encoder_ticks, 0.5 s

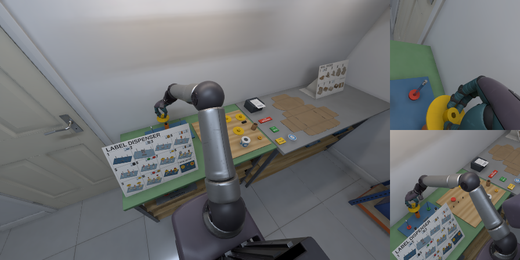R joints 9 48 15 68 24 41 -62, 704 81 172, 0 0 -100, 71 71 0, 18, tips 15 29 124, 24 62 125, 6 63 125, -10 43 56, -22 42 51. Torso joints 700. Base. Camera 16 124 763, 62 -25 -75, -37 -93 0
2155,2596,2216,2825,2319,2509,1342,18,15,29,124,24,62,125,6,63,125,-10,43,56,-22,42,51,700,0,0,2048

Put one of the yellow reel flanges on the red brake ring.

2058,2624,2216,2807,2313,2493,1345,4,16,42,121,23,56,124,6,56,123,-10,42,56,-22,42,51,699,0,0,2048
